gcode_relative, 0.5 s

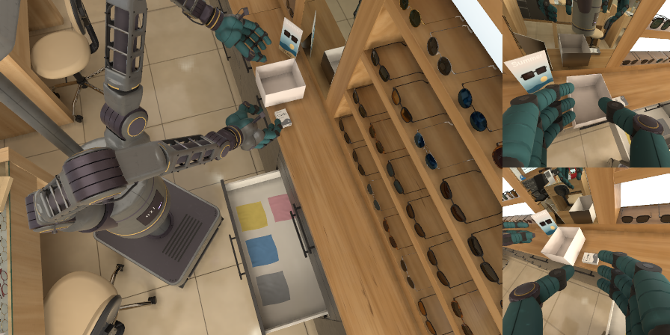R 446 515 664, 13 79 -60, 88 -38 -30, 52, tips 0 -42 231, 37 38 234, 0 38 234, -37 38 234. L 267 820 665, 73 28 -62, 48 -85 19, 53, tips 0 43 231, 37 -39 234, 0 -39 234, -37 -39 234. Camera 741 -129 1883, -18 33 -93, 88 48 0

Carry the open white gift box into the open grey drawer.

T1 G91 G1 X-37.7 Y96.4 Z-25.7 A-4.9 B2.5 C-2.8 S54.8
T1 M100 (thumb) 0.0 0.1 1.0
T2 G91 G1 X-14.3 Y7.0 Z-19.5 A-4.8 B5.8 C1.5 S53.8
T2 M100 (thumb) 0.0 -1.2 0.4
